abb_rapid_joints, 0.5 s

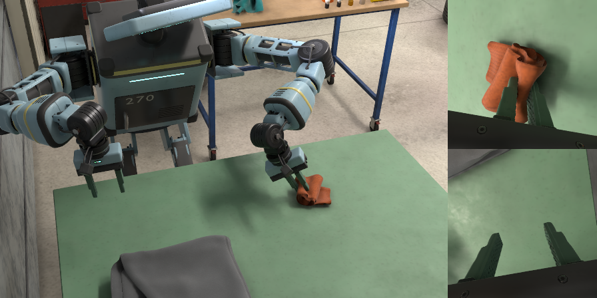R joints 130 39 -83 86 99 -98 -123, 574 -216 174, 2 11 -99, -15 -98 -11, 58. L joints 136 41 -119 101 72 -88 40, 564 329 33, 20 48 -85, -31 -79 -52, 14. Torso joints 349. Base. Camera 1702 -267 1091, -77 24 -59, 30 95 0
T_ROB_R: MoveAbsJ [130.2,39.1,-82.9,85.8,99.5,-98.0,-123.0], vmax, fine, tool0;
T_ROB_R: g_MoveTo 58.3;
T_ROB_L: MoveAbsJ [136.1,41.1,-119.0,101.5,71.9,-88.3,39.5], vmax, fine, tool0;
T_ROB_L: g_MoveTo 14.3;
Set_torso [348.7];
Set_base [0.0,0.0,0.0];

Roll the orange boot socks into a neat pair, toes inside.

T_ROB_L: MoveAbsJ [135.0,37.7,-116.9,102.3,74.5,-91.2,44.9], vmax, fine, tool0;
T_ROB_L: g_MoveTo 9.4;
